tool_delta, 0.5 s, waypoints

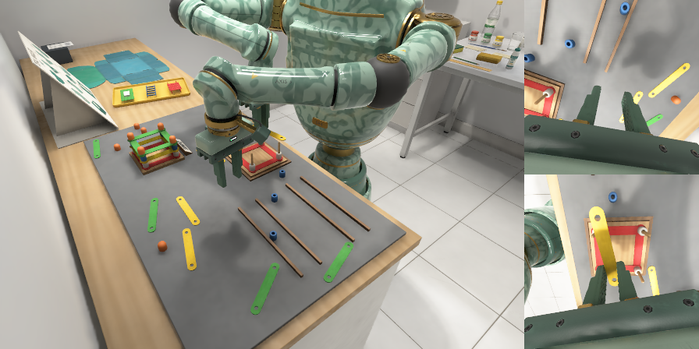R -12 429 741, 0 100 0, -68 0 -73, 17. L -80 428 526, -1 100 1, -70 0 -72, 33. Base. Camera 550, -1 63 78, 100 2 0

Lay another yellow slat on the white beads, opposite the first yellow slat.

R500500500500500500493 L500500500 B525517457
